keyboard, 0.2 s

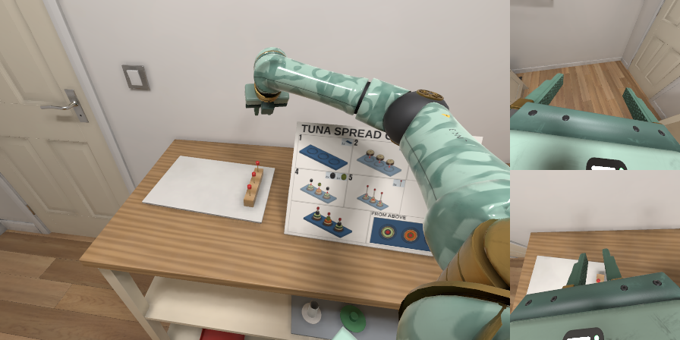R 25 296 674, -5 74 67, 100 -1 9, 28. L -588 210 -267, -81 43 40, 49 12 86, 110. Base. Head -38 38. Camera 534, 0 61 79, 100 0 0

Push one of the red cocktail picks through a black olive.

R> a26 f16 s27
